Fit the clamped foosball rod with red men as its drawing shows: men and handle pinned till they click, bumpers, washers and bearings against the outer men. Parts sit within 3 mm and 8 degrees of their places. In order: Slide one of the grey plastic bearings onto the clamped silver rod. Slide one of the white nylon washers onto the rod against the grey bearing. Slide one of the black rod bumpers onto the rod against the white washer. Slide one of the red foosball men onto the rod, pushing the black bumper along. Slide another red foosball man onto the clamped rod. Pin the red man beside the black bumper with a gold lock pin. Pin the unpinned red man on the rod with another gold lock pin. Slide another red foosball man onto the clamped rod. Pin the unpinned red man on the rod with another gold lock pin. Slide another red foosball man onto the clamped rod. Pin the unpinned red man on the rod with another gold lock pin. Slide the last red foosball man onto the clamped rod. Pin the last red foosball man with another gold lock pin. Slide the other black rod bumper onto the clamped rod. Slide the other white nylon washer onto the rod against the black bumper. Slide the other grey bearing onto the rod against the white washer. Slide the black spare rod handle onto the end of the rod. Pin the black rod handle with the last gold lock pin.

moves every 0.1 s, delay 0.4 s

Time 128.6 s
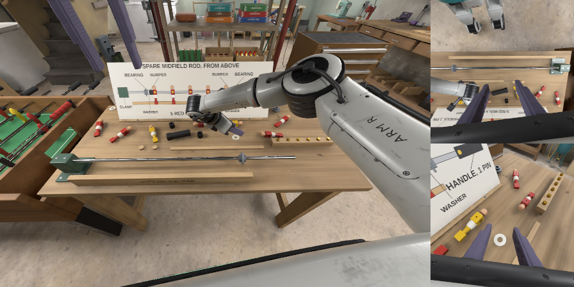C549 R527613369561570536551500414050e542532310 L453528324500600500401500485060e415477261 E491549

R499510500e499512500
R500506500e504509500
R501504500e504505500
Re501503500
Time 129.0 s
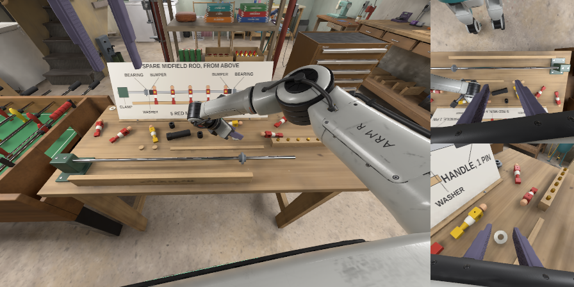C549 R527620369561570536551500414050e541536309 L453528324500600500401500485060e415477261 E491549

hold
hold
R500500500500500500460
R500500500500500500460
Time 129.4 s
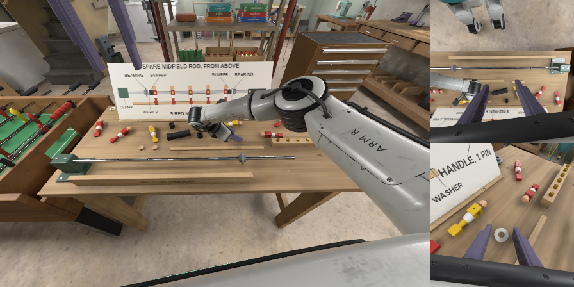C549 R527623369561571536551500414050e541540309 L453529324500600500401500485060e415478261 E491549

R500500500500500500460
hold
hold
R500500500500500500467
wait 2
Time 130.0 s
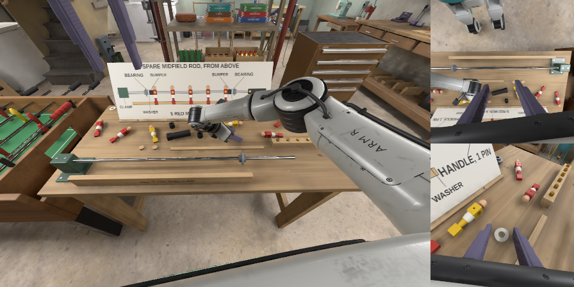C549 R527623369561570536551500414042e542541309 L453529324500600500401500485060e415477261 E491549

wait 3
R500495500
R500488500
R502479499500500501500
R505474497500501504500
R514477492499502511500
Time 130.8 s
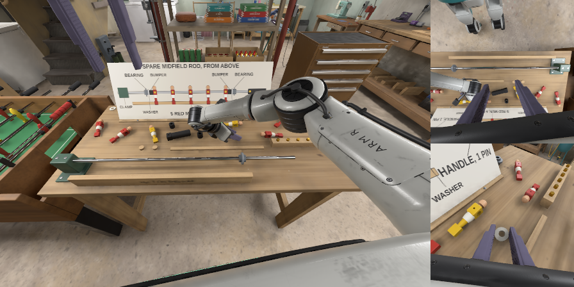C549 R527623369561570536551500414032e542541309 L453529324500600500401500485060e415477261 E491549

R524483486499502519500 L500500500
R532490479498504526500e585468493
R536495475497505529500
R538496473495506531500
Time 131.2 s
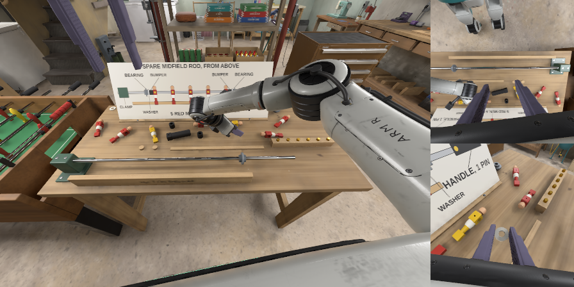C549 R528614368557573536551503414032e547534311 L453529324500600500401500485060e415477261 E491549

R539496471493506533500
R539494471492506533500
R540493470491507533500
R541492470488507532500
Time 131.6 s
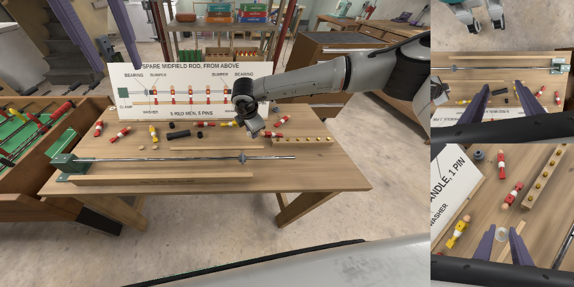C549 R542609359526591532541520411032e582521307 L453529324500600500401500485060e415477261 E491549

R541492470487507532500
R541491471486506531500
R540491471485505529500
R532495476486503525500
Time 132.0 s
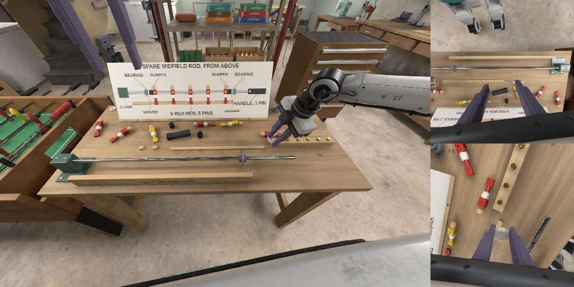C549 R560606345481596520520524405032e620527282 L453529324500600500401500485060e415477261 E491549

R522503482489502519500
R511512489493501511500
R502520495496501504500
R497519498498500501500
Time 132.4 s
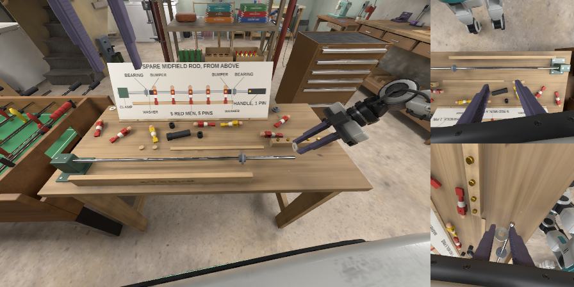C549 R577602333441580505503509400032e633535258 L453529324500600500401500485060e415477261 E491549

R497514499500500500500
R498508500
hold
hold
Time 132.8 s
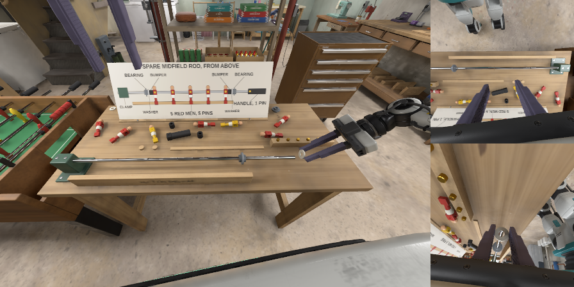C549 R581608328429571499501500400032e633537257 L453529324500600500401500485060e415477261 E491549

R498501500
R495502500500500499500
R495503500
R496502500
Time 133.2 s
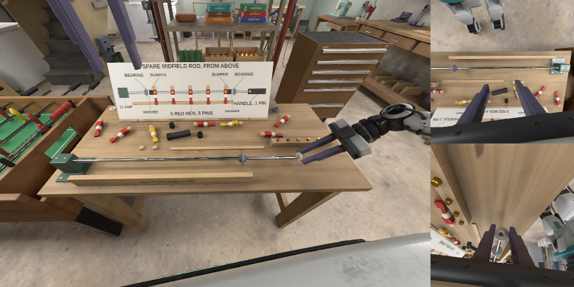C549 R580611328429571499501500400032e633537259 L453529324500600500401500485060e415477261 E491549

R497501500
R497500500
R496500500
R496500500
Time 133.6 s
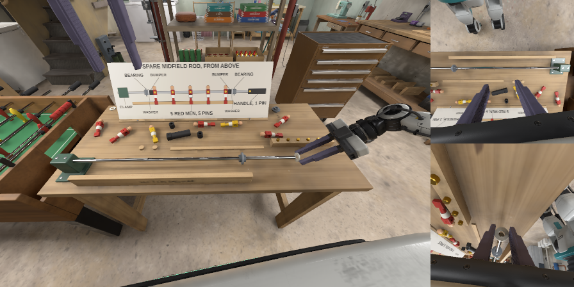C549 R579612328430571499501500400032e633537259 L453529324500600500401500485060e415477261 E491549

R495500500
R494500500
hold
hold
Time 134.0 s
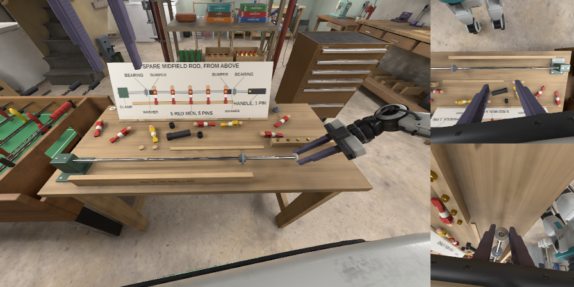C549 R577612328430571499501500400032e633537259 L453529324500600500401500485060e415477261 E491549

hold
R496500500
R491500499
R485500499
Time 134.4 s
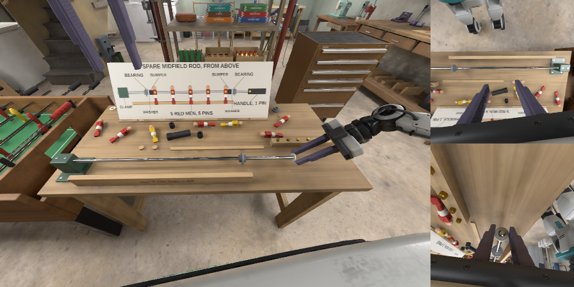C549 R575612328430571499501500400032e633537259 L453529324500600500401500485060e415477261 E491549

R479500500
R473500499
R468500499e497497511
R466500499e496497512
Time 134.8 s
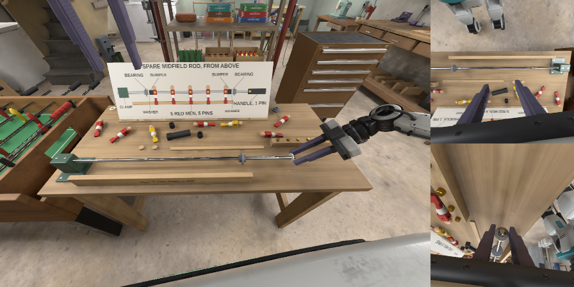C549 R573612328430571499501500400032e633537259 L453529324500600500401500485060e415477261 E491549

R466501499e495498514
R467501499e494498514
R469500499
R474500499
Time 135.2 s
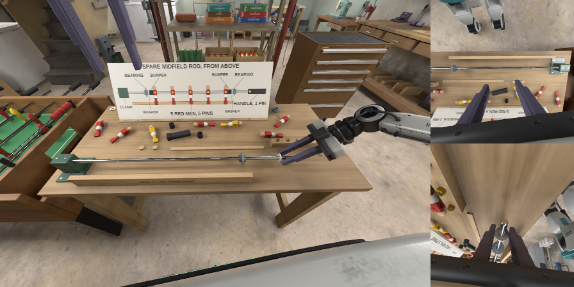C549 R560612328430571500501500400032e632537262 L453529324500600500401500485060e415478261 E491549

R481500500
R488500500
R494500500
hold
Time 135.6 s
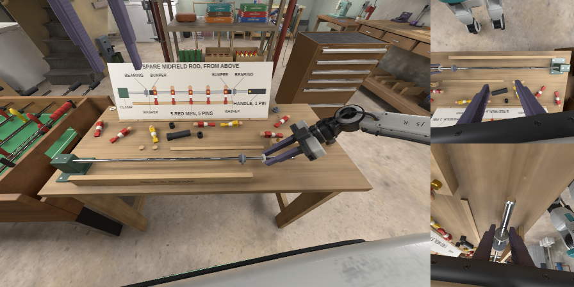C549 R546612328430571499501500400032e629536268 L453529324500600500401500485060e415477261 E491549

hold
R500500500
hold
R500500500500500500518
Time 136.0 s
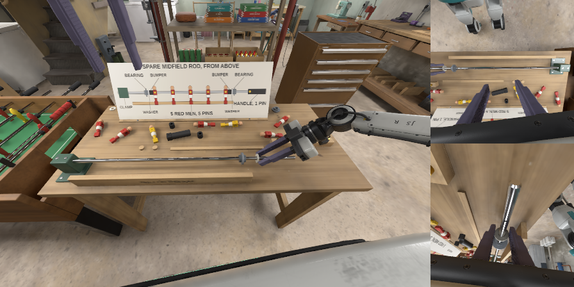C549 R541612328430571499501500400032e628536271 L453529324500600500401500485060e415477261 E491549

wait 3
R500499500
R501495500
R503489500
R505479500
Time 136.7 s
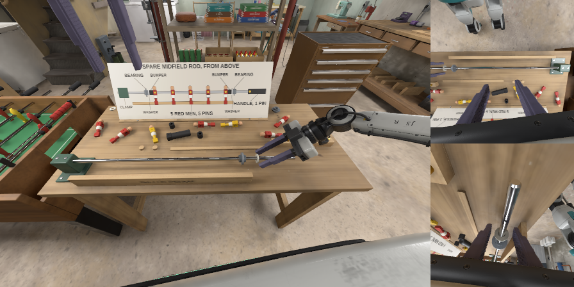C549 R541612328430571499501500400050e628536271 L453529324500600500401500485060e415477261 E491549

R505471502502499499496
R498473507507497496500
R487480513514495493500
R475489520520492489500
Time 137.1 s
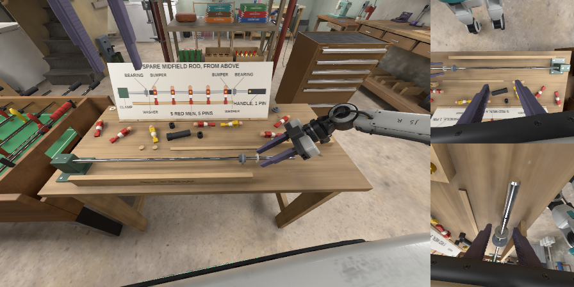C549 R541611328430571499501500400050e628535270 L453529324500600500401500485060e415477261 E491549

R466496526525489485500
R462500528527488482500e472479538
R461502528527487480500e463475542
R462503528525487479500e455476543
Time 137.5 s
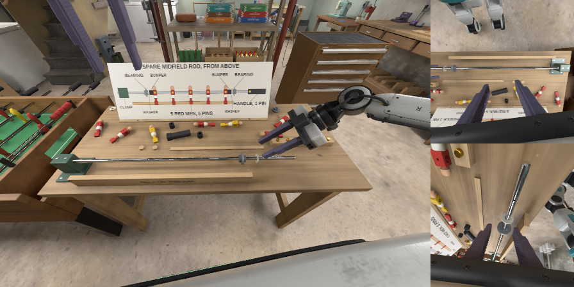C549 R540599331434575505506512401050e629533269 L453529324500600500401500485060e415477261 E491549

R462505527523487478500e446477542
R463508527522486476500
R463509528520486474500
R463511528518487473500
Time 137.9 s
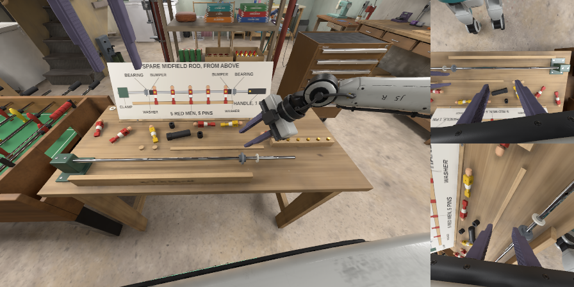C549 R524598343453585526531543415046e617524285 L453529324500600500401500485060e415477261 E491549

R463513527516487472500e417495521
R464515527515487470500e412503513
R465516526513488470500e413512504
R469516522510490473500
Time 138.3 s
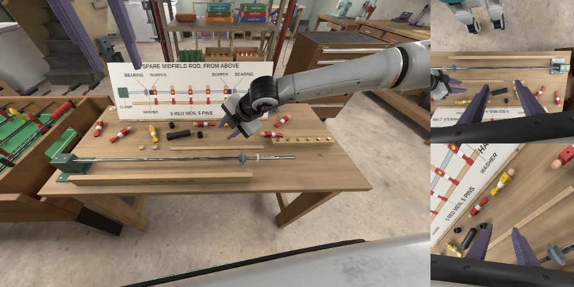C549 R508601355477586546565549442046e590516303 L453529324500600500401500485060e415477261 E491549

R474513517507492477500e443528494
R483509512504495484500e463527495
R491507507502497490500e479519496
R497503503
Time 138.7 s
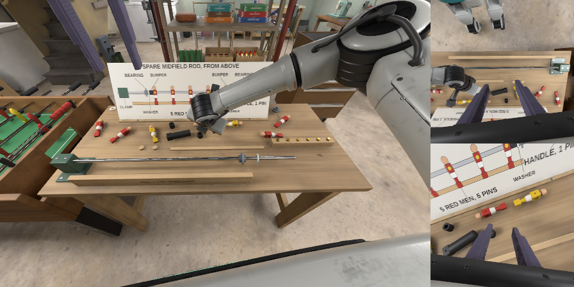C549 R493607366500580560589528463046e552517309 L453529324500600500401500485060e415477261 E491549

R499501501501500499500
hold
R501501500500500500500
R501501500
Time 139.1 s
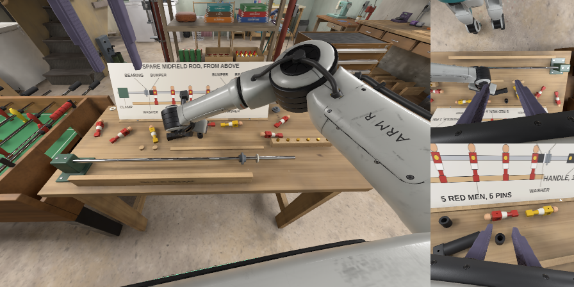C549 R483612373517571568597501475046e534527307 L453529324500600500401500485060e415477261 E491549

R500504500
R500507499e502508501
R500511499e503514502
R501514500e503516502
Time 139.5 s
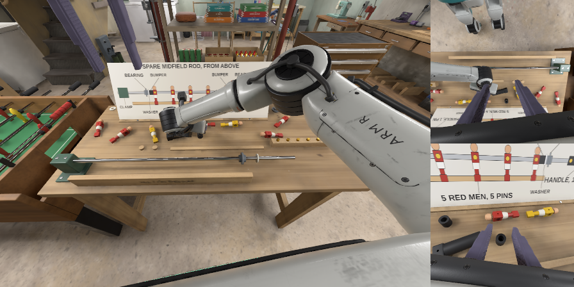C549 R482612373518571569597500475046e533528307 L453529324500600500401500485060e415477261 E491549

R500515500e498513500
R499515500
R499513500
R501510500e501510500
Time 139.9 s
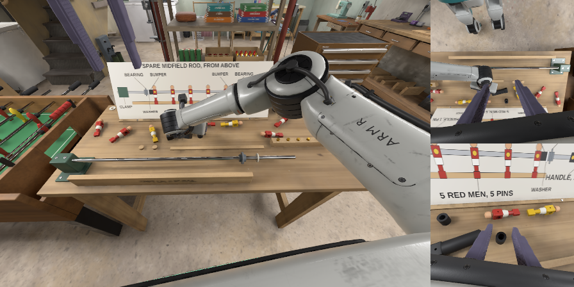C549 R482614373518571568597500475046e534531307 L453528324500600500401500485060e415477261 E491549

R501507499e503510501
R501503500e504508501
hold
hold
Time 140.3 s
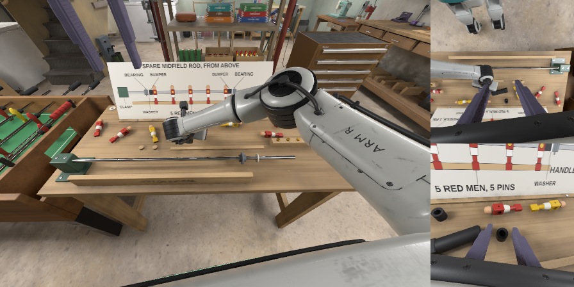C549 R482621373518571568597500475046e533536307 L453528324500600500401500485060e415477261 E491549

hold
R499501500500500500460
R499501500500500500460
R500500500500500500460
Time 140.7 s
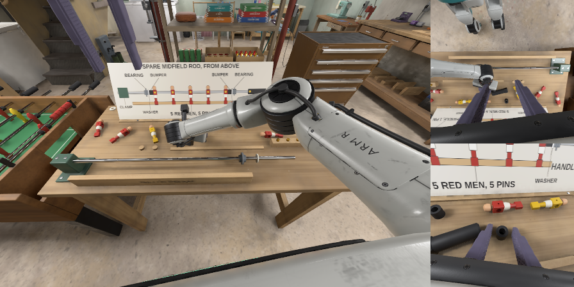C549 R483623373518571568597500475046e534540307 L453529324500600500401500485060e415477261 E491549

hold
R500500500500500500471
R500500500
hold
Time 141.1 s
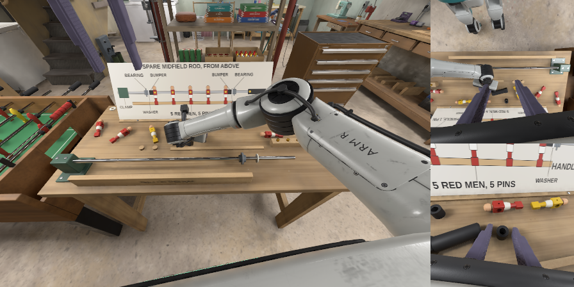C549 R482623373518571568597500475046e534540307 L453529324500600500401500485060e415477261 E491549

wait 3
R500492500
R502484499500500501500
R513481495498502507500
R526483490497505514500
R539488485494507520500
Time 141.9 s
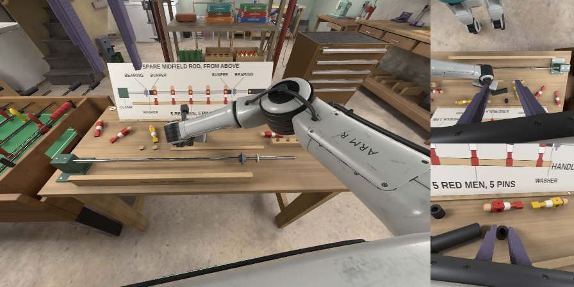C549 R482623373518571568597500475026e534540307 L453529324500600500401500485060e415477261 E491549

R547493481492509525500
R550494479490510527500
R551495478489511526500e587497482
R551495477487511525500e583499471
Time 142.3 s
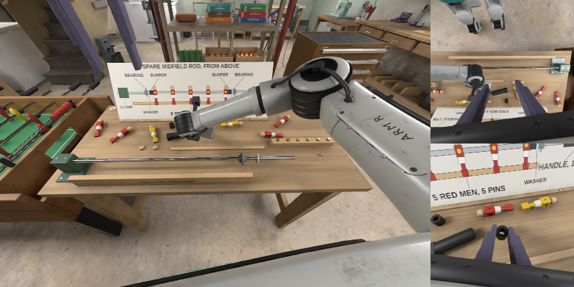C549 R488616370512573567595510472026e546533310 L453529324500600500401500485060e415477261 E491549

R550494477486511524500e580503461
R551494477484512524500e572505453
R551494477483512523500
R551494477482512521500
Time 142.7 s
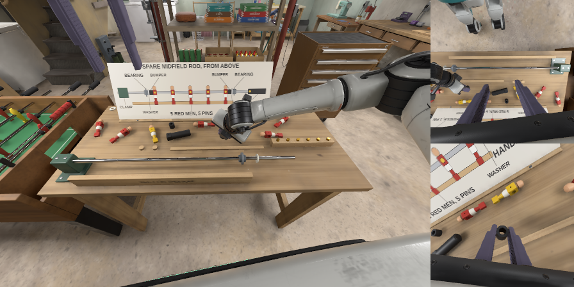C549 R512612360487583555577543453026e584529307 L453529324500600500401500485060e415477261 E491549

R551493478481512520500
R552492478479511519500
R552492477478511519500
R551493477477511518500
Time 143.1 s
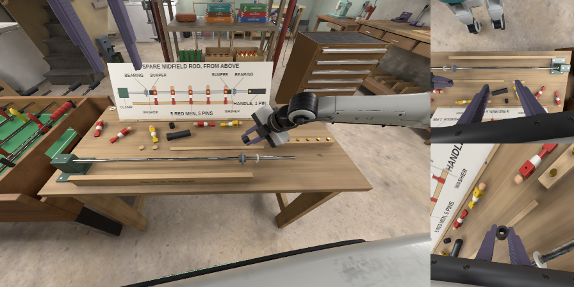C549 R535609350466585539549552430026e616531287 L453529324500600500401500485060e415477261 E491549

R551492477476510516500
R551491476475510514500
R549492478476509513500
R533498484483506509500
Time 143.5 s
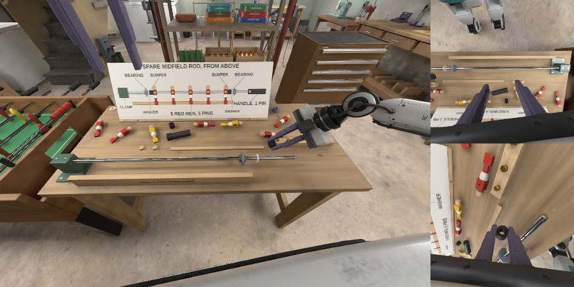C549 R557606340446582521521537409026e631535265 L453529324500600500401500485060e415477261 E491549

R515505491490502505500
R504506496
R501503499
hold
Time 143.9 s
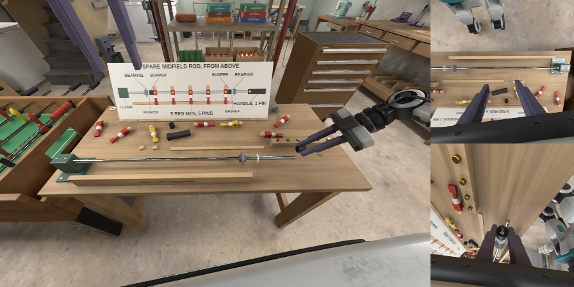C549 R578602330431572503502506400026e634536256 L453529324500600500401500485060e415477261 E491549

R501500500500501500500
hold
R500501500
R499504500
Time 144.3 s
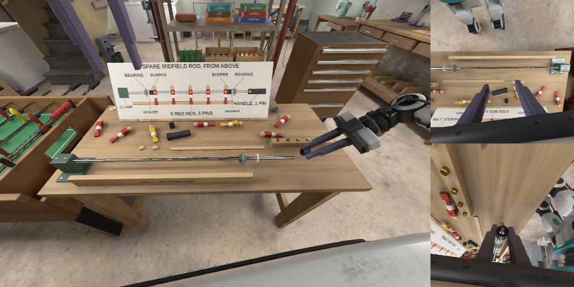C549 R580604328429571499502500400026e634537256 L453529324500600500401500485060e415477261 E491549

R498509500
R498513500
R498515500
R497514500
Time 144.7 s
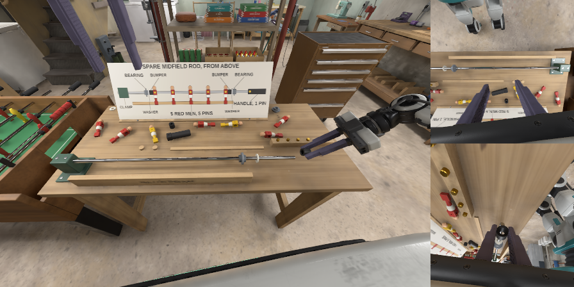C549 R580604328429571500501500400026e634537256 L453529324500600500401500485060e415477261 E491549

R498511501
R499507500
R499503500
R497501500
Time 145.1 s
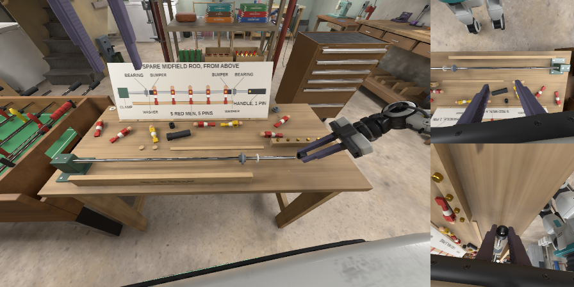C549 R579610328429570499501500400026e633537258 L453529324500600500401500485060e415477261 E491549

R493500500
R491500500
R490500499
R487500500
